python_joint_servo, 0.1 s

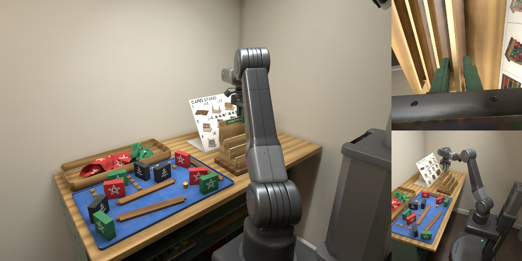R joints 33 46 50 0 84 -119, 551 -399 203, 0 0 -100, 100 -7 0, 19. Torso joints 403. Base. Camera -268 495 618, 75 -56 -36, -60 -80 -2
arm.servo_j([0.578, 0.806, 0.876, -0.004, 1.461, -2.073])
arm.gripper.move(0.019)
torso.move(0.403)
base.move(0.000, 0.000, 0.000)

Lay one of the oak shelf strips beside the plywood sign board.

arm.servo_j([0.572, 0.784, 0.837, -0.004, 1.522, -2.068])
base.move(0.000, 0.000, 0.001)
